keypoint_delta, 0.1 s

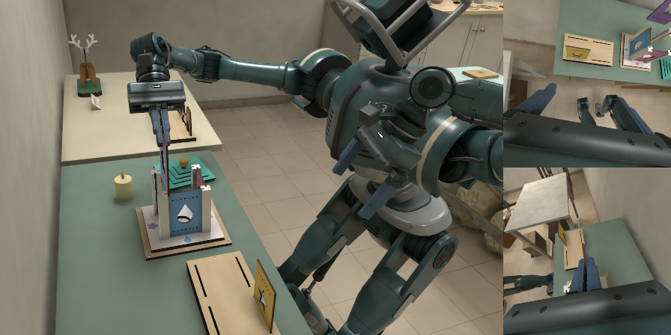R -153 400 775, 25 64 -72, -95 -1 -33, 3. L 197 401 630, -44 90 -1, -21 -9 97, 110. Base. Camera 671, 3 50 86, 100 -6 0

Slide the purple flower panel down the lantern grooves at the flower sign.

R480503538495500498504500501 L500500500500500500500500500 B500500500
